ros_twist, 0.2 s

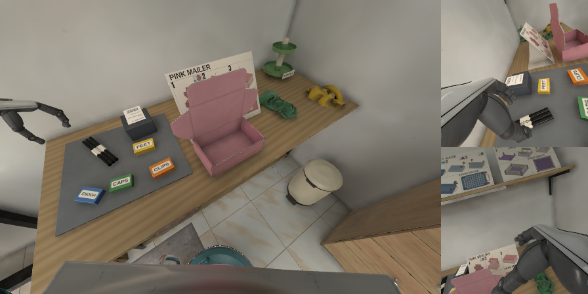R 609 -338 552, -7 82 -57, 100 9 0, 96, tips 15 -12 123, 21 106 124, 4 106 125. L 470 544 199, -9 -21 -97, -93 38 0, 62, tips 15 -8 125, 21 -85 125, 4 -85 125. Base. Head 2 53. Camera 164 3 540, 61 2 -79, 3 -100 0

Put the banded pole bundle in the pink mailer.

right_twist: {linear: {x: 0.000, y: 0.000, z: 0.000}, angular: {x: 0.00, y: 0.00, z: 0.00}}
right_gripper: {position: 0.096}
right_thumb: {thumb_x: 0.000, thumb_y: 0.000, thumb_z: 0.000}
right_index: {index_x: 0.000, index_y: 0.000, index_z: 0.000}
right_middle: {middle_x: 0.000, middle_y: 0.000, middle_z: 0.000}
left_twist: {linear: {x: 0.000, y: 0.000, z: 0.000}, angular: {x: 0.00, y: 0.00, z: 0.00}}
left_gripper: {position: 0.062}
left_thumb: {thumb_x: 0.000, thumb_y: 0.000, thumb_z: 0.000}
left_index: {index_x: 0.000, index_y: 0.000, index_z: 0.000}
left_middle: {middle_x: 0.000, middle_y: 0.000, middle_z: 0.000}
cmd_vel: {linear: {x: -0.111, y: 0.214}, angular: {z: -0.36}}
head: {pan: 0.00, tilt: 0.00}
